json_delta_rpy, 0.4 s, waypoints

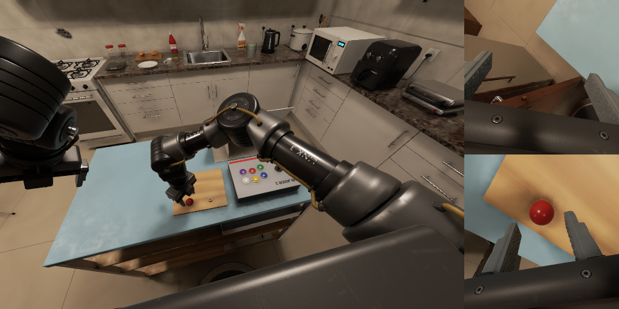R 454 104 70, 0 0 -100, 75 -66 0, 52. L 382 354 382, 5 62 -78, 41 -73 -55, 110. Base. Camera 126 -17 680, 64 -14 -75, -22 -98 0

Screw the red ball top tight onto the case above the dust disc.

{"right": {"position": {"x": 1.4, "y": 0.0, "z": -42.7}, "rotation": {"roll": -0.2, "pitch": -0.3, "yaw": 0.0}}, "left": {"position": {"x": 0.2, "y": 0.3, "z": -0.2}}, "base": {"forward": -0.1, "left": 0.0, "turn_left": 0.0}}
